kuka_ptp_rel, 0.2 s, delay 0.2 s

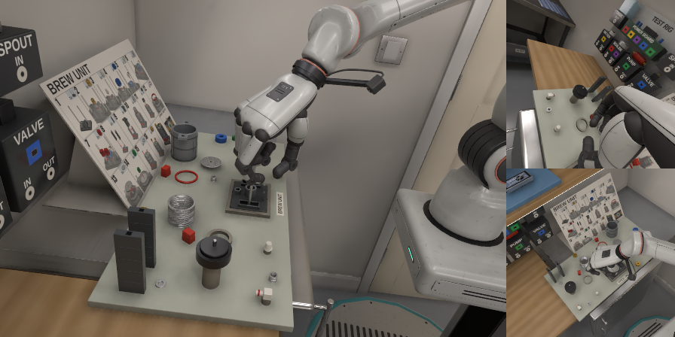R joints -7 -5 125 28 43 -77, 515 153 991, -1 -1 -100, 69 72 -1, 10, tips 25 44 155, 25 89 157, 9 62 106, -14 57 94, -30 55 84. Torso joints 478. Base. Camera 497 716 1342, 7 -86 -51, -98 -15 12

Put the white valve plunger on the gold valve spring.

PTP_REL {A1 -2.39, A2 2.44, A3 2.07, A4 6.72, A5 -5.23, A6 -2.95}
